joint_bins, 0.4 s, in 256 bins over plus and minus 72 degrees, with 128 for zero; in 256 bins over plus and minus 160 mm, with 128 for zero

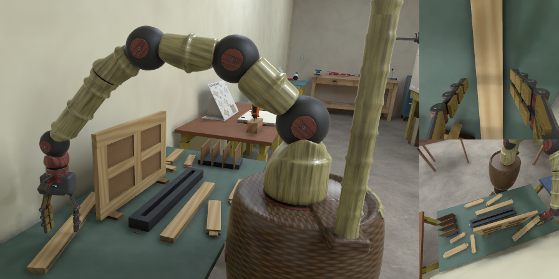R joints 12 51 25 64 0 41 78, 724 -144 53, 0 0 -100, 100 0 0, 75. Torso joints 291. Base. Camera 258 766 627, 0 -96 -28, -100 -2 4

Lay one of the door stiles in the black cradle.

128 131 128 126 128 127 128 144 128 128 128 128
